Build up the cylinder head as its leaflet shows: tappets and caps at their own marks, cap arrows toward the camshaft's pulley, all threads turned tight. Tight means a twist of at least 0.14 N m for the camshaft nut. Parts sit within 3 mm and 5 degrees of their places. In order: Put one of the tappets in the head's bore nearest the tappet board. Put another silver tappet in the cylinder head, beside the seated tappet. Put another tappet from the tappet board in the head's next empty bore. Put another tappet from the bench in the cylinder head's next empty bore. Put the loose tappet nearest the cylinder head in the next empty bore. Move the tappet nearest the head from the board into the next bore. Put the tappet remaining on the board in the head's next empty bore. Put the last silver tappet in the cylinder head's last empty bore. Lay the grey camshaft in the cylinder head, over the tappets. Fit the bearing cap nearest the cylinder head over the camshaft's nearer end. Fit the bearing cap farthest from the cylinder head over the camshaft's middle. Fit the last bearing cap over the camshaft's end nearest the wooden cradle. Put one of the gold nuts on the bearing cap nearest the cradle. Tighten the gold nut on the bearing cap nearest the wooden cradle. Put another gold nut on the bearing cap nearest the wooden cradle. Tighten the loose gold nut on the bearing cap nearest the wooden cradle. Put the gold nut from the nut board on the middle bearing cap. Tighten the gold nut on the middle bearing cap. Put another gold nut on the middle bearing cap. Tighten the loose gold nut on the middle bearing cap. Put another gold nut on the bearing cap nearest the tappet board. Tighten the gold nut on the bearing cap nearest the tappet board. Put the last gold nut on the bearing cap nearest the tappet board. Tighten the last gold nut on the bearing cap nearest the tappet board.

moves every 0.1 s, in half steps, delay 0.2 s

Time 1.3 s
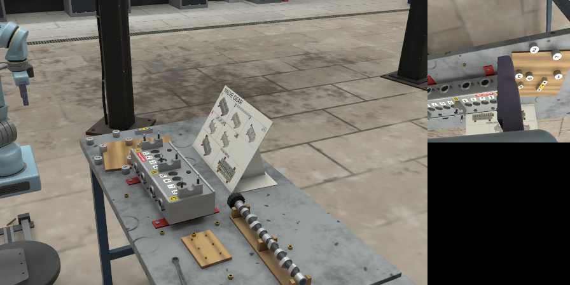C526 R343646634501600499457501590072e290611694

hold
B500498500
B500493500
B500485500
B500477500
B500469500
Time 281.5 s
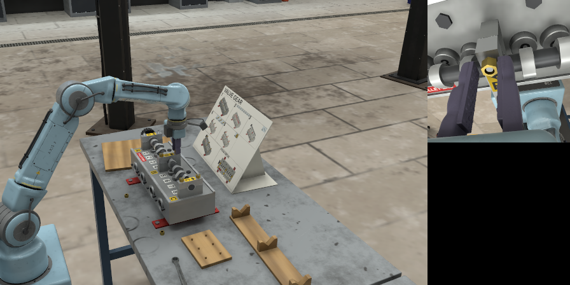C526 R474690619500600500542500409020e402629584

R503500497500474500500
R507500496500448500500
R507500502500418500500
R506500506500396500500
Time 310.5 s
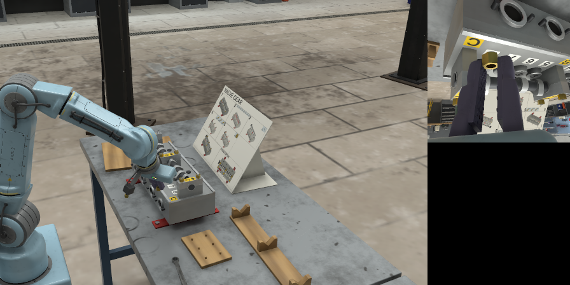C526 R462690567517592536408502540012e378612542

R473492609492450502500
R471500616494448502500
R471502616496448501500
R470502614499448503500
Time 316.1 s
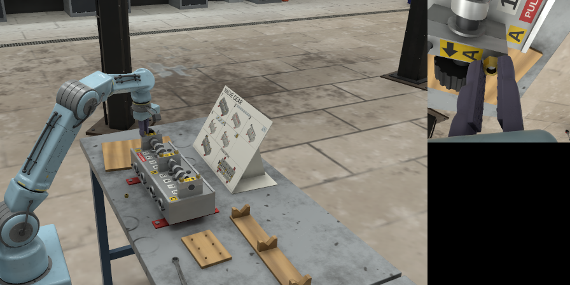C526 R440689655500600500443500418012e403629583

R498500501498526501500
R499502503500552500500
R497502503500580500500
R497502505497598499500
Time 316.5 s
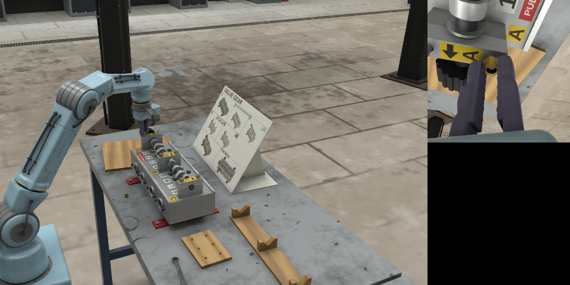C526 R440689655500600500436500423012e403630583

R497502505497606499500
R499502504497606499500
R499502504500604500500
R502502506500606500500
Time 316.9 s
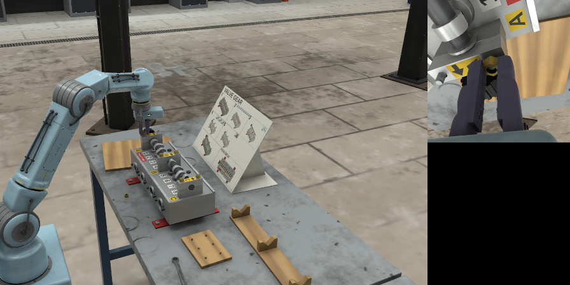C526 R439689656500600500402500482012e400629586

R502502506497606499500
R503502503497606499500
R505500503500608500500
R505500503500610500500
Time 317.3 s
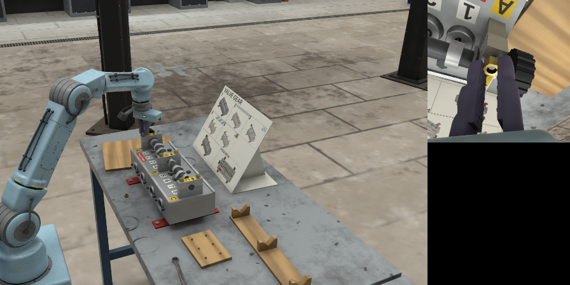C526 R439689657500600500418500557012e396629589

R504500501497608499500
R506500500497610499500
R506500498499610498500
R506500498499610498500
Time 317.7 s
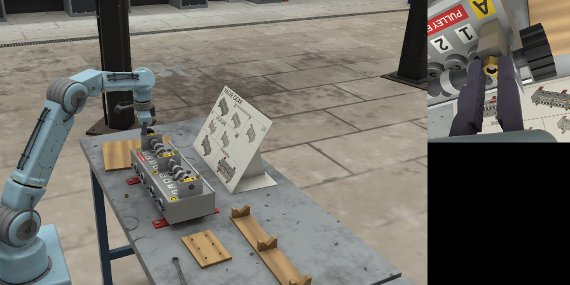C526 R440689658500600500485500599012e393630592

R505500496500608500500
R505500496500608500500
R503500495499608498500
R503500495499612498500
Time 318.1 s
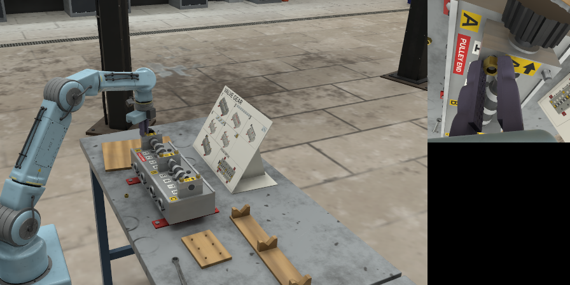C526 R441689658500600500564500577012e390630595

R502500493500612500500
R500500494500608500500
R500500494499610498500
R498500494499602498500
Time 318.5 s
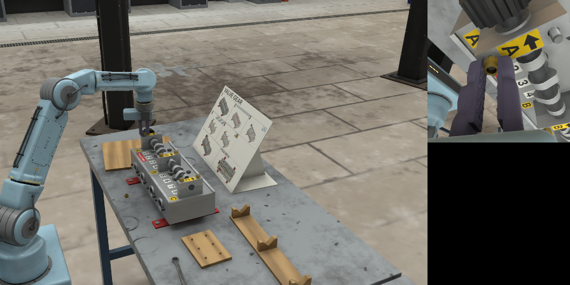C526 R442690657500600500600500505012e386631598

R499500496499578498500
R499500498500550500500
R499500498500524500500
hold
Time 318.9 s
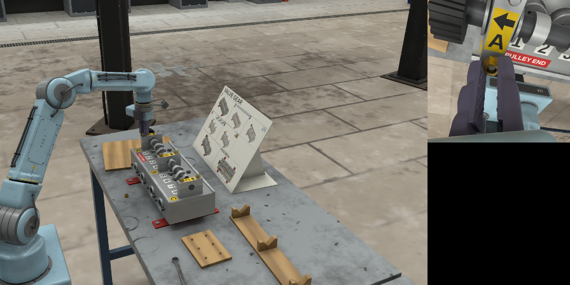C526 R442690656500600500578500438012e382631601

hold
R500500500500500500510
R500500500500500500508
hold
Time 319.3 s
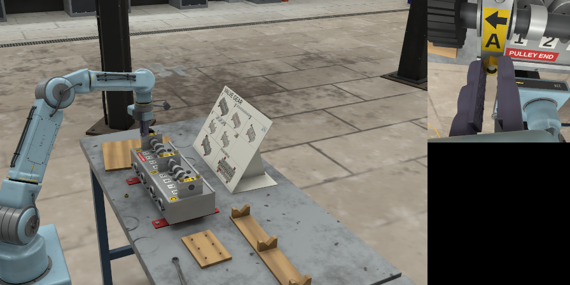C526 R441690656500600500571500429012e381632602

R500500500
R502500499500496500500
R504500499500480500500
R506500498500458500500
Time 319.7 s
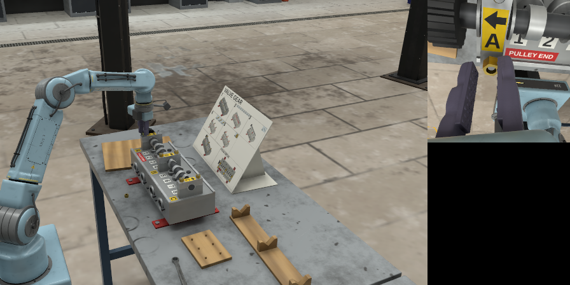C526 R442690655500600500571500429020e381632602

R507500502500430500500
R506500506500404500500
R503500510500392500500
R499500509501392502500
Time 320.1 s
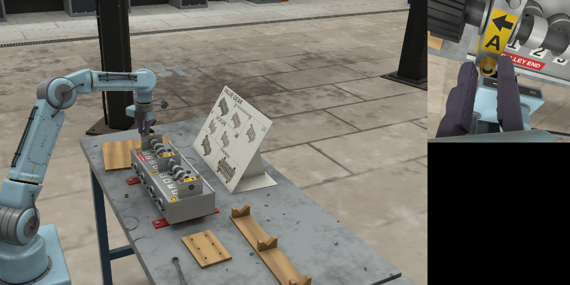C526 R443690655500600500589500455020e383631600

R499500509501392502500
R499500509500392500500
R494500508500390500500
R492500507500390500500
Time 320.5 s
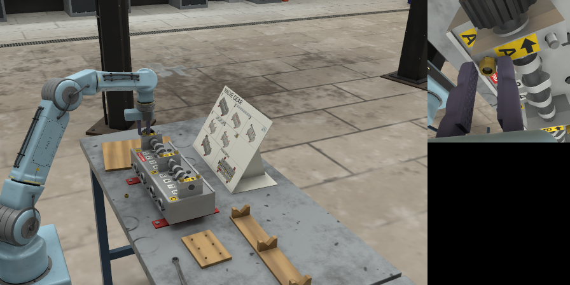C526 R443690657500600500594500533020e388631598

R493500504501392502500
R491500505501392502500
R490500503500392500500
R491500499500394500500
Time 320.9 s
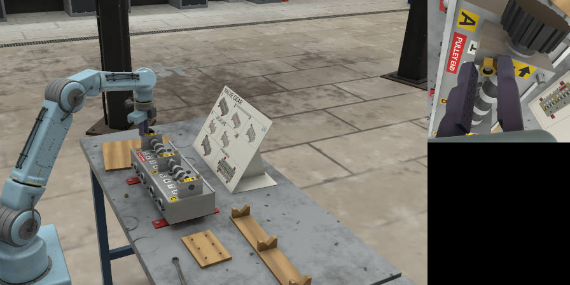C526 R441690659500600500539500592020e392631595

R491500497500392500500
R492502496501390502500
R492500494501394502500
R494500494500392500500
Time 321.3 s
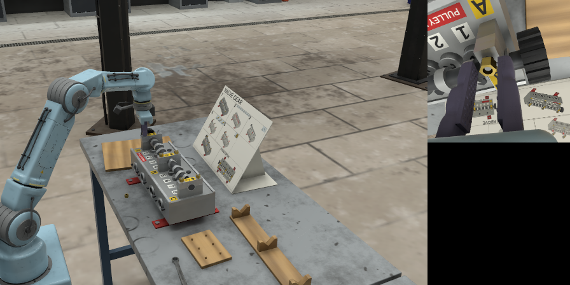C526 R440690659500600500459500591020e394630592

R494498494500392500500
R497500490501392502500
R501500489501394502500
R501500491502396499500
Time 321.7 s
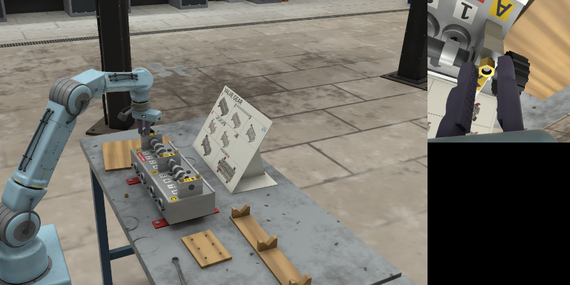C526 R438689658500600500406500533020e397629588

R502500493502396499500
R504500492501398502500
R504500492501398502500
R506500494500400500500
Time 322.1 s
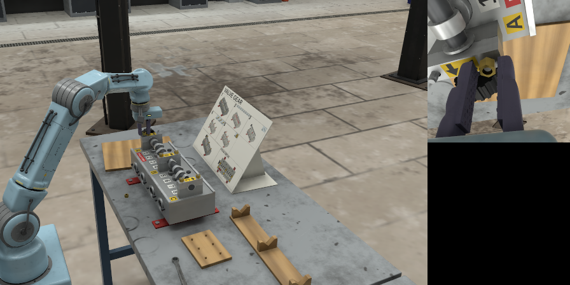C526 R438689656500600500411500455020e400629584

R506500498500416500500
R506500505501444502500
R503500503501470502500
R503500501
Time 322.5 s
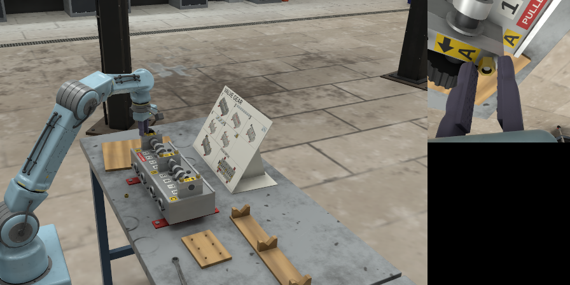C526 R440689654500600500462500408020e404629582

hold
hold
R500500500500500500480
hold
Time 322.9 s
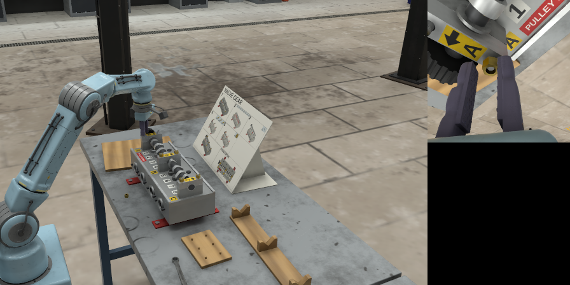C526 R440690655500600500475500403020e405630582

hold
hold
R499500498500502500500
R498500501500514500500
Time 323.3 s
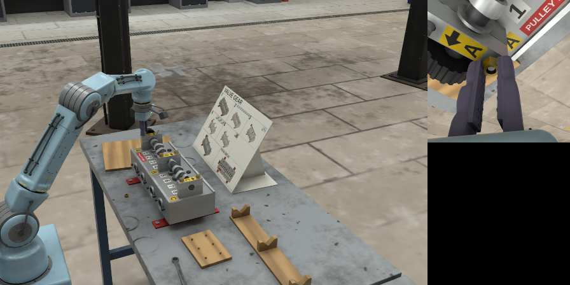C526 R440690655500600500475500403013e405630582

R498500501500532500500
R496500501499560498500
R496500501499588498500
R495500504499600498500
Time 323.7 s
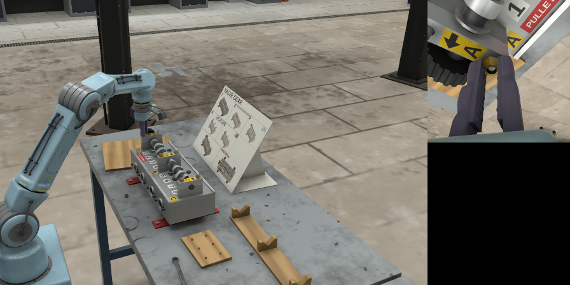C526 R440690655500600500463500407012e405630583

R497500503497604499500
R497500505498602501500
R499500504500604500500
R499500504499604498500
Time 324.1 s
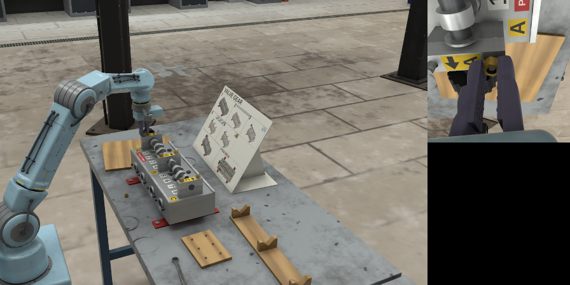C526 R439690656500600500412500453012e401629585

R501500504497604499500
R501500504497604499500
R503500503497608499500
R503500503500608500500
